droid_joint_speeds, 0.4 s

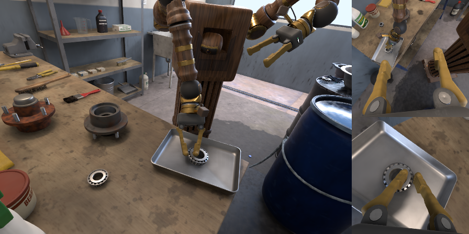R joints 113 5 14 97 27 33 151, 604 -204 36, 70 -7 -71, -11 -99 -1, 14. L joints 145 21 28 106 24 -44 84, 436 39 302, -7 -75 -66, -100 4 7, 100. Torso joints 491. Camera 987 -359 427, -81 20 -55, 17 98 10

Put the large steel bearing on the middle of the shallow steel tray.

[0.12, 0.01, 0.01, 0.16, 0.03, 0.04, -0.01, 0.65, 0.01, 0.00, 0.00, 0.01, 0.00, 0.01, 0.00, 0.00, 0.000]
